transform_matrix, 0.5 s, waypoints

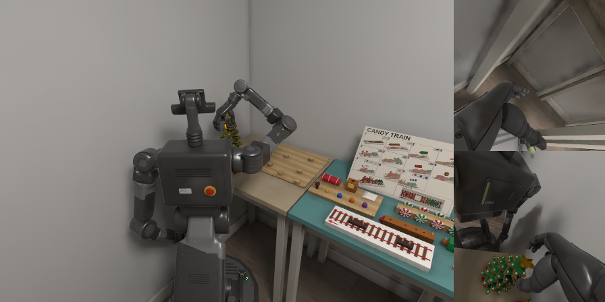R 354 -94 1125, 0 0 -100, -46 89 0, 67, tips 15 6 124, 23 88 126, 6 88 126, -10 40 66, -22 39 60. L 180 0 494, -18 -96 -22, -94 10 33, 96, tips 15 12 123, 21 -106 124, 4 -106 125, -13 -107 122, -28 -104 102. Base. Camera -873 -218 1670, 87 9 -49, 7 -100 -6
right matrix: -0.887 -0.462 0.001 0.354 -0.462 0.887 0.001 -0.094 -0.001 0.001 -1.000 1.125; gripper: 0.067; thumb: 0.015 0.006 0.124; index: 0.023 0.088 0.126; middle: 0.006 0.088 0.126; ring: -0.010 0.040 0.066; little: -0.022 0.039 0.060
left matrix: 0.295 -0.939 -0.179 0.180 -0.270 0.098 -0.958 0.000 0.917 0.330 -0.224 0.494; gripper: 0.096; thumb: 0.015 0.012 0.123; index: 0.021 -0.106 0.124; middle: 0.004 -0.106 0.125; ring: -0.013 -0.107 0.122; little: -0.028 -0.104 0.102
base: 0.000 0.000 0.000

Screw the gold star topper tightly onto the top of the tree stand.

right matrix: -0.949 -0.315 0.001 0.355 -0.315 0.949 0.001 -0.094 -0.001 0.001 -1.000 1.126; gripper: 0.025; thumb: 0.015 0.026 0.124; index: 0.023 0.065 0.126; middle: 0.006 0.063 0.126; ring: -0.010 0.040 0.065
left matrix: 0.293 -0.939 -0.179 0.180 -0.270 0.098 -0.958 0.000 0.917 0.329 -0.225 0.494
